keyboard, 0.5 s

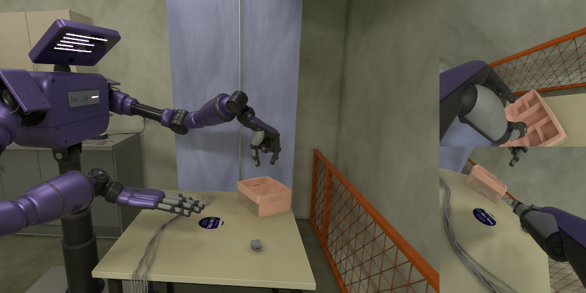R -250 612 1108, 33 94 5, 93 -33 15, 52, tips 97 182 130, 46 251 169, 7 269 178, -30 253 170, -70 215 149. L 224 407 1397, -1 100 0, -92 -1 -40, 36, tips 26 -38 218, 27 -126 220, 11 -76 130, -17 -70 116, -37 -68 104. Camera 1430, 0 23 97, 100 2 0

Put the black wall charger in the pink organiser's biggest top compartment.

R> x1 L> d1 r2 s3
